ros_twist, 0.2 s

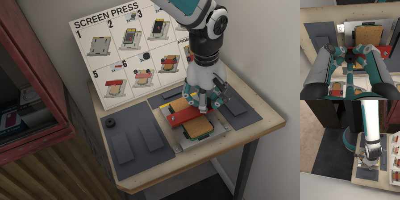R 659 206 63, 0 0 -100, -54 84 0, 37, tips 0 -26 146, 24 -8 146, 15 21 146, -16 22 146, -24 -9 146. Camera 423 -204 575, 13 69 -71, 92 -35 -17

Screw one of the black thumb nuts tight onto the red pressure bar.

twist: {linear: {x: 0.002, y: 0.001, z: 0.003}, angular: {x: 0.01, y: -0.01, z: 2.01}}
gripper: {position: 0.037}
thumb: {thumb_x: 0.000, thumb_y: 0.000, thumb_z: 0.000}
index: {index_x: 0.000, index_y: 0.000, index_z: 0.000}
middle: {middle_x: 0.000, middle_y: 0.000, middle_z: 0.000}
ring: {ring_x: 0.000, ring_y: 0.000, ring_z: 0.000}
little: {little_x: 0.000, little_y: 0.000, little_z: 0.000}
